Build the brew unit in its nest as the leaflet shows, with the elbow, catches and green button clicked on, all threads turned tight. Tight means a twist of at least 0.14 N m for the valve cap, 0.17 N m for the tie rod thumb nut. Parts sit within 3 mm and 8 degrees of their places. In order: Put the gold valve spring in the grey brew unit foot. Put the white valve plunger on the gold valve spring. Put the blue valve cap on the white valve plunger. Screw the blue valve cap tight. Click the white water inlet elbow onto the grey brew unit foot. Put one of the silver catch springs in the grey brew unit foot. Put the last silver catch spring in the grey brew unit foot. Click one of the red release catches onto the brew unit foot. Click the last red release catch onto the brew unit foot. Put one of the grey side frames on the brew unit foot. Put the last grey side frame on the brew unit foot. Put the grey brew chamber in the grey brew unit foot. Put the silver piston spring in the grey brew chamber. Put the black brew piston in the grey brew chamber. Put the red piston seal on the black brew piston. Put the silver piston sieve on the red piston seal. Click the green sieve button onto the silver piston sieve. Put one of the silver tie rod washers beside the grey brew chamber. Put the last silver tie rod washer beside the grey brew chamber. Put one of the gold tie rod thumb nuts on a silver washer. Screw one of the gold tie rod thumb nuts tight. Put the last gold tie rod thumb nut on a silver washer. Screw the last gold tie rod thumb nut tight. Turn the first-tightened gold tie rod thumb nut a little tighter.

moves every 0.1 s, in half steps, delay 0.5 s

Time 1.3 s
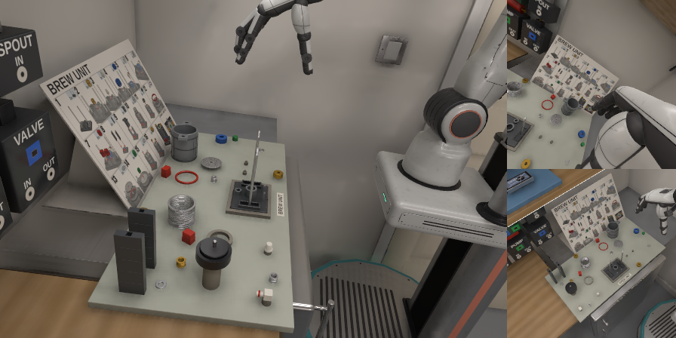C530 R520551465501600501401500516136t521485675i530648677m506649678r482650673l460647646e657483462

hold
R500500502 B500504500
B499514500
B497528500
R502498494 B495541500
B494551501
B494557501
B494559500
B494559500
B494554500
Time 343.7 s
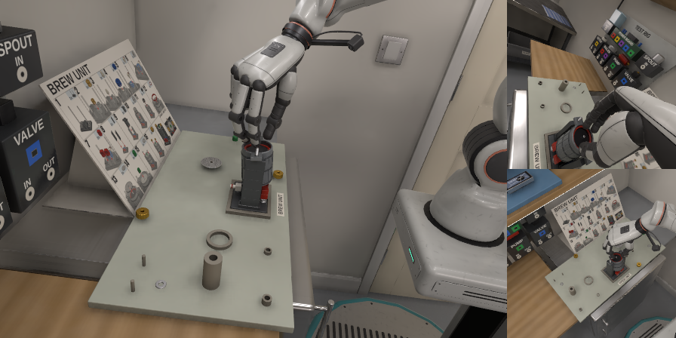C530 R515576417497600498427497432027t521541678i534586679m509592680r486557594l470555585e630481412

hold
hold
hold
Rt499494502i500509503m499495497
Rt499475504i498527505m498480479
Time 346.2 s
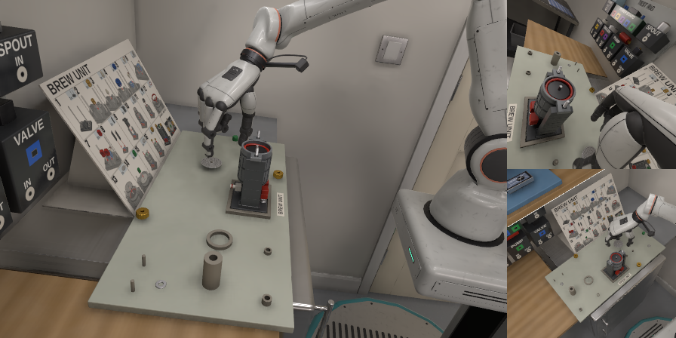C530 R494601443500600499432499427052t521514677i521613677m509562605r486557594l470555585e596494430

Rt500502496i500499499
Rt500503499i501497499m500500499r500500498l500500499
Rt501501497i500499500m500501500r499500500l501500500
Rt500501501i500498499m500500499r500500499
Rt501500498i500502500m500500501r500500501
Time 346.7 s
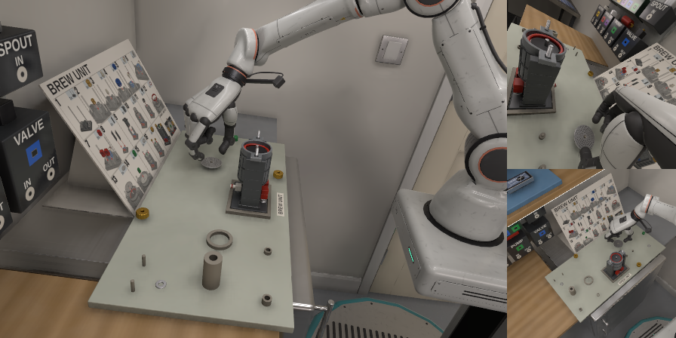C530 R488613451501600499433500426032t522529661i523603659m509562605r486557594l470555585e587501436

Rt500500498
hold
hold
R504510498
R504524498
R504528498
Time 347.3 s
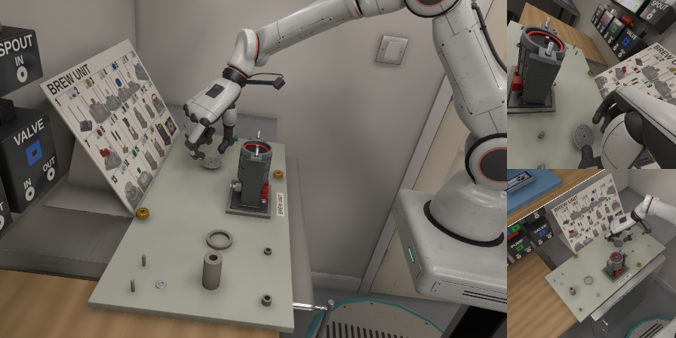C530 R488612451500600500433500426030t523531658i523603659m509562606r486557594l470555585e587501436

R504522500
R502510500
hold
hold
hold
Rt501505498i500495498
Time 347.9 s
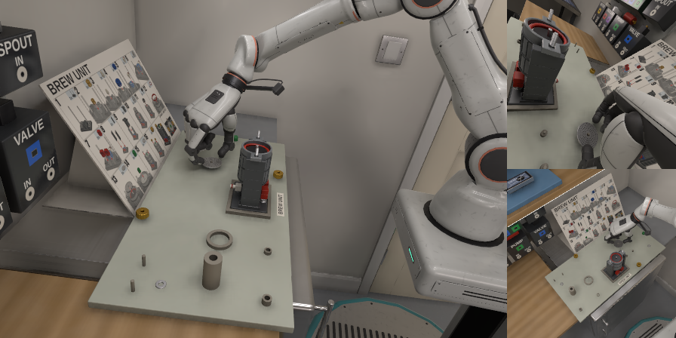C530 R488617451500600500433500426031t522531657i523603659m509562606r486557594l470555585e586502437

hold
Rt501504498
Rt500500501i500500501m500500499r500500499l500500499
Rt500500501i500499500m500500495r500500496l500500497
Rl501500496
Rt500503498i500497498m500500495r500500496
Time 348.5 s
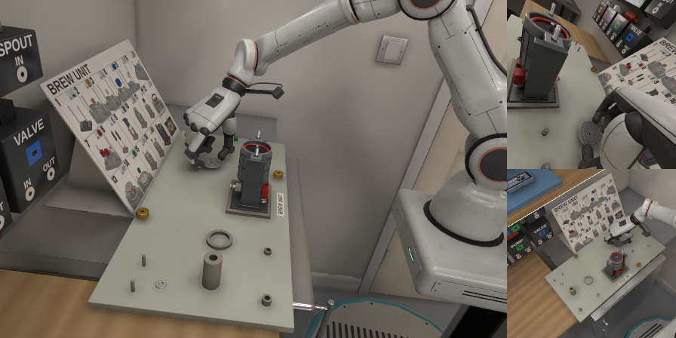C530 R488618451500600500433500426028t523532656i523601658m509562606r486557594l470555585e586503437

Rm500500495r500500496l501501496
Rr500500496
Rm500500496r500501496l500501497
Rm500501497l500501498
R502488500r499502498l500501498
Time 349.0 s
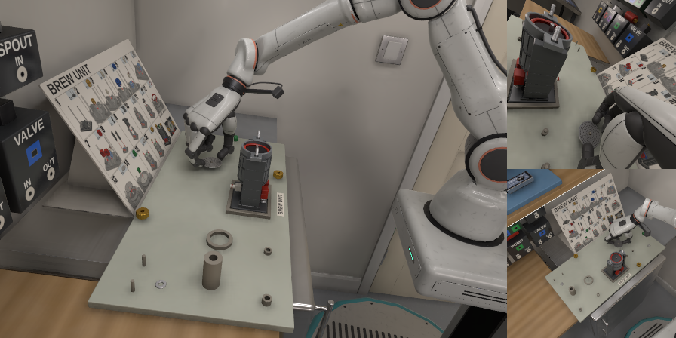C530 R488618451500600500433500426026t523533656i523600657m509562601r486557590l470555581e586503437

R502472500
R504446496
R509420490
R521404475
R534404458
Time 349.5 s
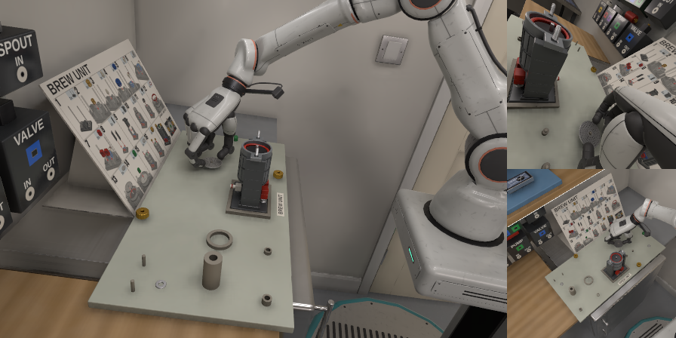C530 R488618451500600500433500426026t523533655i523600657m509563595r486557585l470557577e586502437

R545410442
R553422431
R556426425
R558428425
R558438427
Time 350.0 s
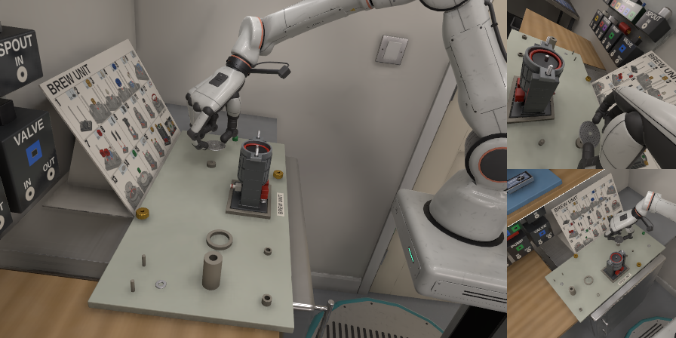C530 R491599448499600500433500426027t523533655i523600657m509563594r486558584l469558576e597494430

R560450423
R549482438
R532524460
R515548481
R504542496
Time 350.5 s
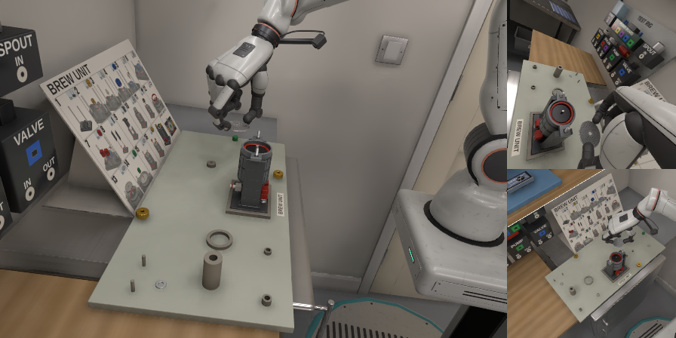C530 R505579429499600501432500426027t523533655i523600657m509563594r486558584l469558576e618483417

R502526500
hold
hold
hold
hold
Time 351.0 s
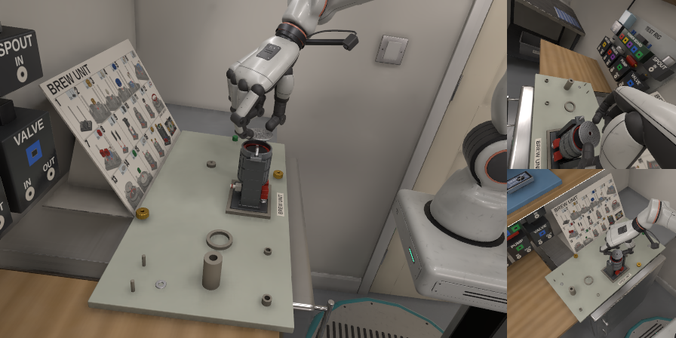C530 R514581417500600500433500426027t523533655i523600657m509563594r486558584l469558576e625482414

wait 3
R500500500
R498502502
R498506502
R500506500
R502506500
R502504500
